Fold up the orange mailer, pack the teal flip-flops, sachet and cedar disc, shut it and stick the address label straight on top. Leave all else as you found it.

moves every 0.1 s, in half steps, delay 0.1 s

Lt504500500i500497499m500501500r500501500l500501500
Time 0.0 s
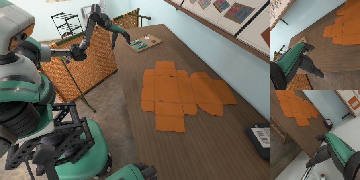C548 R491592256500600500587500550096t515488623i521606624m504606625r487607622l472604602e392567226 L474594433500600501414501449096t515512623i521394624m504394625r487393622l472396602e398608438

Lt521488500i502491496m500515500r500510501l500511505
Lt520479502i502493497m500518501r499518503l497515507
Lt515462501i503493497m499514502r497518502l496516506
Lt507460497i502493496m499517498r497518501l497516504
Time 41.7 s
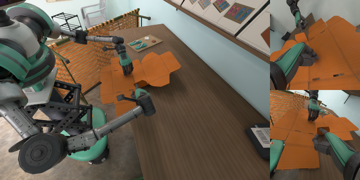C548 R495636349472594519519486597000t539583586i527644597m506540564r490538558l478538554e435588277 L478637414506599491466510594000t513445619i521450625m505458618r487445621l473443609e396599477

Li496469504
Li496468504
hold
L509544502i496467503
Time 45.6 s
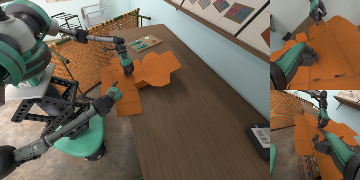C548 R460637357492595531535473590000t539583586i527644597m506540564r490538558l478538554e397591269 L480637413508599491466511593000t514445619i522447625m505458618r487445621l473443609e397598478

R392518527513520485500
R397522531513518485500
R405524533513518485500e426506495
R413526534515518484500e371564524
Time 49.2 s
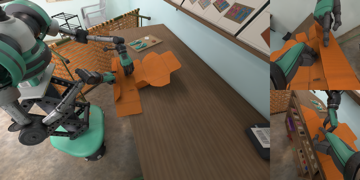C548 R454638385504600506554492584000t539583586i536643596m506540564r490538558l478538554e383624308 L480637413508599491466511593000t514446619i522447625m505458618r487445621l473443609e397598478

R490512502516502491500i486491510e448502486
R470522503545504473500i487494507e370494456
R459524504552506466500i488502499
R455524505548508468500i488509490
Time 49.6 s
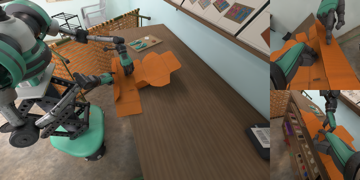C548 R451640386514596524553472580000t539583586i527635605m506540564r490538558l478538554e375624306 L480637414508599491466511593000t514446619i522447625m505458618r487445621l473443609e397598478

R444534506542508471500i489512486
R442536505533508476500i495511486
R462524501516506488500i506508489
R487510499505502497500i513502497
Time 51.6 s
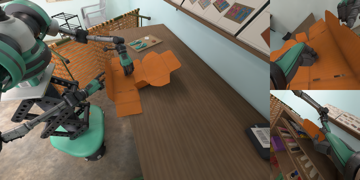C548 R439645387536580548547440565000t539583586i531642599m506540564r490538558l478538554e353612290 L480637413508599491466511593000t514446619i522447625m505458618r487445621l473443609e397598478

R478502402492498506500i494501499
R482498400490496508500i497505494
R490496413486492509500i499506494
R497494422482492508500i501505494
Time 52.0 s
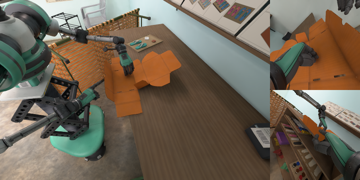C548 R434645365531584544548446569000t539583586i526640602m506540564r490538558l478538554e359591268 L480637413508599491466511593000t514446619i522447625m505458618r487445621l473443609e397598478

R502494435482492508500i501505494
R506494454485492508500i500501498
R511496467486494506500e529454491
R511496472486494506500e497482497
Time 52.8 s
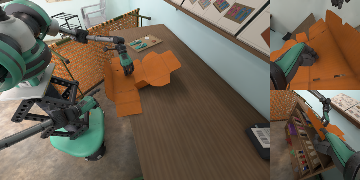C548 R437643347518594529544466583000t539583586i527643597m506540564r490538558l478538554e370567257 L480637413508599491466511593000t514446619i522447625m505458618r487445621l473443609e397598478

R544488448463480518500e532504497
R560484449453476522500e582496498
R566482460449476524500e632460503
R562482473463482518500
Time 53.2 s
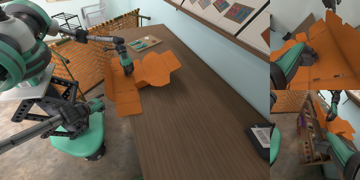C548 R446640336503600504533495594000t539583586i527643597m506540564r490538558l478538554e377568257 L480637413508599491466511593000t514446619i522447625m505458619r487445621l473443609e397598478

R549484487482492508500
R537486498496496502500
R533488502500494500500
R536488508500492500500
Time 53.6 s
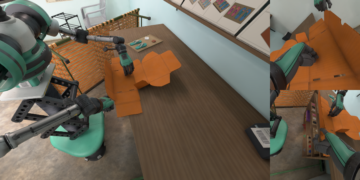C548 R456637333497600492526509596000t539583586i527643597m506540564r490538558l478538554e397557258 L480637414508599491466511593000t514446619i522447625m505458619r487445621l473443609e397599478

R536486514500490500500
R534484519500490500500i499501499
R530484524500490500500
R527486530501490499500i498503497
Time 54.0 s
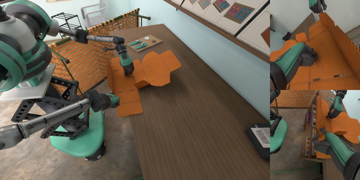C548 R463633336497600491518509598000t539583586i527641599m506540564r490538558l478538554e407549263 L480637413508599491466511593000t514446619i522447625m505458619r487445621l473443609e397599478

R524486533501490499500i498504496
R519488536500490500500i498505494
R515490537500490500500i499506493
R511494539500490500500i500504493
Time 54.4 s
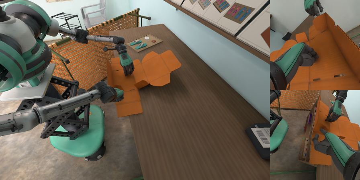C548 R468631343499600491510510599000t539583586i525644597m506540564r490538558l478538554e416544269 L480637413508599491466511593000t514446619i522447625m505458619r487445621l473443609e397599478

R506498538503490500500i502504494e533484529
R502502537503488500500i504503494e532478534
R496502534500488500500i505499501
R490506532500488500500i504495506
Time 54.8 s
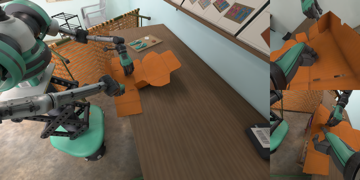C548 R469631352500600491502509600000t539583586i528648591m506540564r490538558l478538554e424540276 L480637413508599491466511593000t514446619i522447625m505458618r487445621l473443609e397598478

R490504529500486500500i502494509
R487510523500484500500i499495507
R490508520500482500500i496494507
R491510516500480500500i494496504e517494520
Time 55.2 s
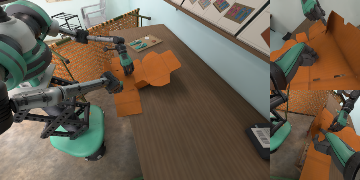C548 R467632358500600491491509599000t539583586i529641599m506540564r490538558l478538554e428540280 L480637414507599491466511593000t514446619i522447625m505458619r487445621l473443609e397599479

R491510513500482500500i494500499e515494519
R488510508500486500500i496505494e509500511
R482510502i500507491e503500505
R493502499500502500500i506508489
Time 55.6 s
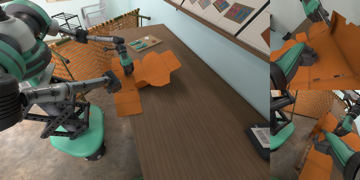C548 R465634360501600492479509597000t539583586i521642598m506540564r490538558l478538554e431539283 L480637414507599491466511593000t514446619i522447625m505458619r487445621l473443609e397598478

R512492495500508500500i512507490
R521486489500516500500i513503495
R518486483500522500500i511496505
R513488477500522500500i504495507
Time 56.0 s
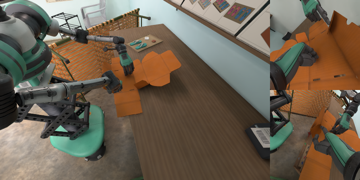C548 R467632358501600492488508599000t539583586i534649588m506540564r490538558l478538554e430538283 L480637413507599491466511593000t514446619i522447625m505458619r487445621l473443609e397599478

R513490471500520500500i495496507
R512492468499516499500i486494509
R508496464497514500500i486493509
R503498457499512501500i494499501
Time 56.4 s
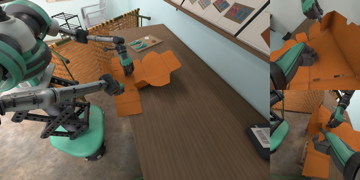C548 R469630352500600491502509600000t539583586i526642599m506540564r490538558l478538554e426537278 L480637413507599491466511593000t514446619i522447625m505458619r487445621l473443609e397599478

R499500448500512500500i502504495
R495502458500510500500i504505494
R498502482i503505494
Ri502504495
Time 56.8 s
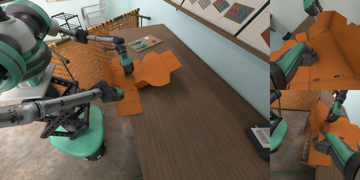C548 R468630343499600492510508599000t539583586i526642599m506540564r490538558l478538554e419539271 L480637413508599491466511593000t514446619i522447625m505458618r487445621l473443609e397599478

R501500501
Ri500500499
hold
Ri500500499
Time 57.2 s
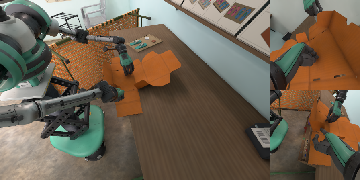C548 R469631343499600491510509599000t539583586i527644596m506540564r490538558l478538554e419539271 L480637414507599491466511593000t514446619i522447625m505458619r487445621l473443609e397599478

R501498499i501503496
hold
hold
R497502500501502499500i500501498
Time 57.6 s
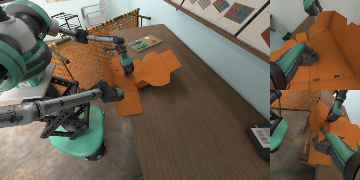C548 R469630342499600491510509599000t539583586i527645596m506540564r490538558l478538554e418539271 L480637414507599491466511593000t514446619i522447625m505458619r487445621l473443609e397599478

R484510497514518491500
R471516493525532485500
R470514495526530486500i500503496
R477512498519524490500e437550465
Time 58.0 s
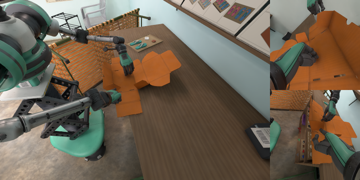C548 R465633342506600502525496597000t539583586i527643598m506540564r490538558l478538554e410544265 L480637414507599491466511593000t514446619i522447625m505458619r487445621l473443609e397599478

R483512498515520492500e438564471
R483512501514518491500i500502498e414606476
R477518501518522489500e382646488
R472526499527534484500i500500499
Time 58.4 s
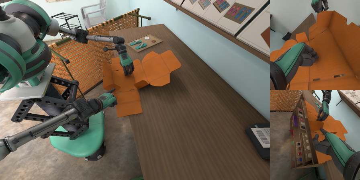C548 R460636342514598513538482591000t539583586i527646595m506540564r490538558l478538554e394560258 L480637414507599491466511593000t514446619i522447625m505458619r487445621l473443609e397598478

R464538492530542481500i500498502
R461546492530542481500
R463560496532540483500
R463576496532540483500e473498506
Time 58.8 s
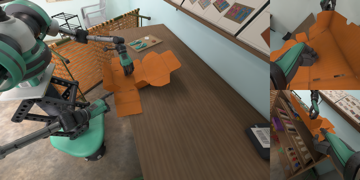C548 R453645342532590528559458569000t539583586i527644596m506540564r490538558l478538554e364583262 L480637414508599491466511593000t514446619i522446625m505458619r487445621l473443609e397599478

R470588495526534486500
R478592494516524491500
R504568498508514494500
R536528508
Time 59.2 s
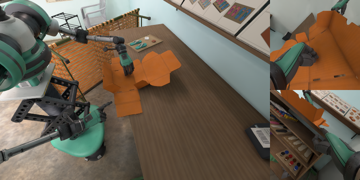C548 R447663341547582533567443547000t539583586i527644596m506540564r490538558l478538554e363586264 L480637413507599491466511593000t514446619i522447625m505458618r487445621l473443609e397598478

R559502512
R566494511
R550490507
R524482500
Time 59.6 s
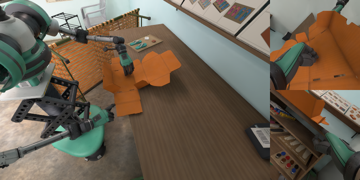C548 R460664343548581533567442546000t539583586i527643597m506540564r490538558l478538554e367595268 L480637414507599491466511593000t514446619i522446625m505458619r487445621l473443609e397598478

R504474498499500501500
R500468497496500504500
R503462500495498509500e424546555
R507458498492494512500
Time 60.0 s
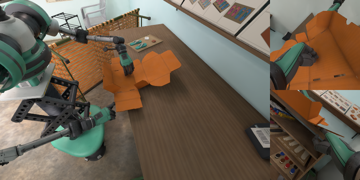C548 R461659343545583532568445548000t539583586i527643597m506540564r490538558l478538554e362597270 L480637413507599491466511593000t514446619i522446625m505458619r487445621l473443609e397598478

R511458497489490512500e466540550
R515458498491486510500i500503497e513512506
R521462503493482507500i500503496e543494476
R525466509495478506500i500504494e554494476
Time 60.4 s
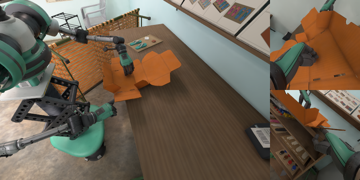C548 R463650343535589530568454557000t539583586i526643598m506540564r490538558l478538554e355605280 L480637414508599491466511593000t514446619i522446625m505458619r487445621l473443609e397598478

R533470511496468504500i501504494e575492473
R544472508496452504500i502505494e605488473
R553476507495440503500i504505494e623494489
R557476511496436502500i505504494
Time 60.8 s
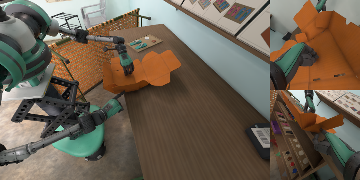C548 R471644344523591535550458576000t539583586i526645596m506540564r490538558l478538554e372603274 L480637414508599491466511593000t514446619i522446625m505458619r487445621l473443609e397599478

R553480516499442501500i504504493
R541482520500452500500i502504493
R525488523500466500500i499505493
R508492521i496505493
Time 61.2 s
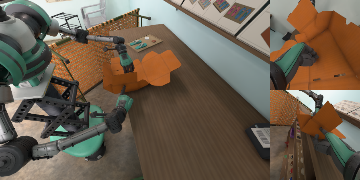C548 R481640348507591540517459590000t539583586i530646594m506540564r490538558l478538554e396604279 L480637413507599491466511593000t514446619i522446625m505458619r487445621l473443609e397599478

R493498507500506500500i495504493
R483504482500524500500i494503494
R470512470501542499500
R452520476503558500500i499504493
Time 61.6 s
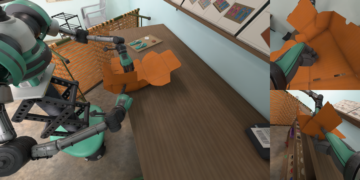C548 R479641347510591539524459588000t539583586i524648590m506540564r490538558l478538554e396604279 L480637414507599491466511593000t514446619i522446625m505458619r487445621l473443609e397599478

R440522486504566498500i504504493e370486472
R441528490505564497500i511502495e371496497
R444532490505556494500i513500499e378508522
R443528486504536496500i513497503e399498520
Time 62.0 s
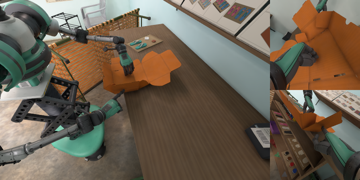C548 R468646344529590533560456567000t539583586i527652585m506540564r490538558l478538554e370602273 L480637414507599491466511593000t514446619i522446625m505458619r487445621l473443609e397598478

R437520484i511494508e425476500
R431510481497502500500i506490514e438454485
R425502479i499489515e441442482
R447500484i493489514e461456487
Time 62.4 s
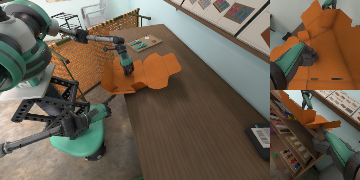C548 R454648340534589531567454558000t539583586i534647592m506540564r490538558l478538554e352597274 L480637414507599491466511593000t514446619i522446625m505458618r487445621l473443609e397599478

Ri490496505
R499502499i494501499
Ri499504495
R499500499t501492511i500495505m500497508r500496508l502497506
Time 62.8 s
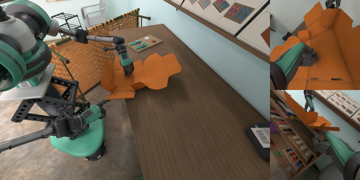C548 R449648338534589530566455559000t539583586i526641600m506540564r490538558l478538554e346592273 L480637414507599491466511593000t514446619i522446625m505458618r487445621l473443609e397599478

R482498490t482456537i495455526m499503542r499499540l503497531
R463498478t476451536i495453525m498524559r497523561l496517552
R453496471m500527546r497528549l492523544
R452496470t489482506i499486503m499519519r498521522l493521521
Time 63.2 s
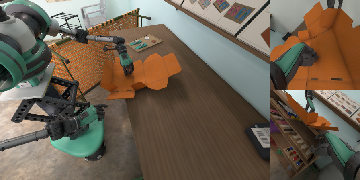C548 R443648335534589530566455560017t521542622i521599624m505550616r489546611l477542599e342588273 L480637414507599491466511593000t514446619i522446625m505458618r487445621l473443609e397599478

R468498479t497488502i500492501m499502504r499503504l498506504
R488500492t499476500i500494500m500497501r500497501l500499501
Rm500495500r500495500l500498500
Ri500496500m500494500r500495500
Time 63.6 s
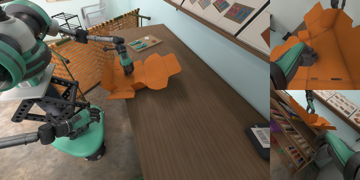C548 R438647332534589530566455559039t515519625i521588625m504559626r488556622l473554609e333586278 L480637414507599491466511593000t514446619i522446625m505458618r487445621l473443609e397599478

Ri500495500m500495500r500496500
Ri500495500m500495500
Ri500495500
R501502501i500495500
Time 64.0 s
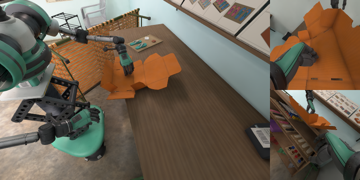C548 R438647332534589530566455559042t515510624i521583625m504552626r488551622l472553609e333585278 L480637414507599491466511593000t514446619i522446625m505458618r487445621l473443609e397599478

Ri500495500
R500500500i500495500
Ri500495500
Ri500495500
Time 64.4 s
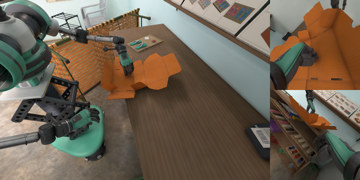C548 R438647332534589530566455559039t515510624i521576625m504551626r488551622l472553609e333586277 L480637414507599491466511593000t514446619i522446625m505458618r487445621l473443609e397599478

Ri500495500
R503492508494484500500i500495500e515506492
R510482519485462502500i500495500e549508469
R508474526483450501500i500495500e568500454
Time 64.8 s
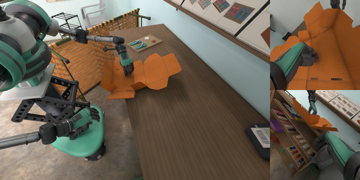C548 R438646333531590530561457566035t515510624i521570625m504551626r488551622l472553609e334586277 L480637414507599491466511593000t514446619i522446625m505458619r487445621l473443609e397598478

R500468530487446499500i500495500
R493460534493444499500i500495500
R493454537497444497500i500495500
R502446542503444497500i500495500
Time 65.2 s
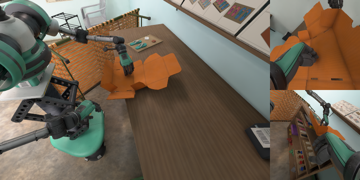C548 R438638340519593532529463588032t515510624i521564625m504551626r488551622l472553609e350586268 L480637414507599491466511593000t514446619i522446625m505458618r487445621l473443609e397598478

R511438548504444498500i500495500
R522436547506452500500i500495500e623480474
R533440544507464498500i500494500
R545444543508476500500i500494500
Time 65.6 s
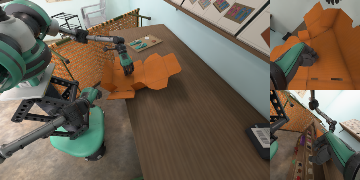C548 R441625351507591540493460591029t515510624i521558626m504551626r488551622l472553609e373584262 L480637414507599491466511593000t514446619i522446625m505458618r487445621l473443609e397598478

R557450541i500494500
R567458539501502501500t500516499i500496498m500498499e574524526
R576470547497516500500t500510501i500498500m500499500e560548538
R584482556493530499500t500512500i500499500e560542541
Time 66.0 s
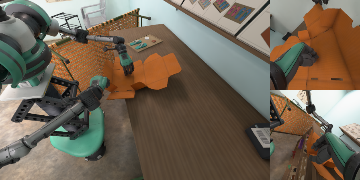C548 R454615359504591542488459590017t515518624i521550625m504550625r488551622l472553609e393582263 L480637414507599491466511593000t514446619i522446625m505458618r487445621l473443609e397598478

R584500562486540501500t500509500m500501500
R577520570482546500500t500510500
R564540576477546498500t500509500
R548554578476542497500t500507500
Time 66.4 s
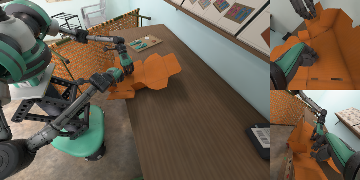C548 R471618372513595527515471594006t515529624i521550626m504550625r488551622l472553609e407590273 L480637414507599491466511593000t514446619i522446625m505458618r487445621l473443609e397598478

R531564576477532496500t500507500
R517570571481520497500t500506500
R505560548t500506500
R500544521t500506500
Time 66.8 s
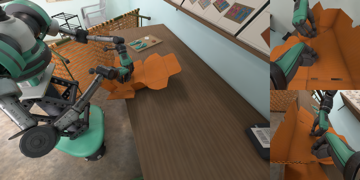C548 R477632387517598509533486593000t515537624i521550626m504551625r488551622l472553609e418599289 L480637414507599491466511593000t514446619i522446625m505458618r487445621l473443609e397598478

R497534503t500505499i500498499m500499500
R500530500500500500500t502519493i499490496m500495498
R500528500t504531484i498482492m501491496
R499522501t506538477i498478488m501490494
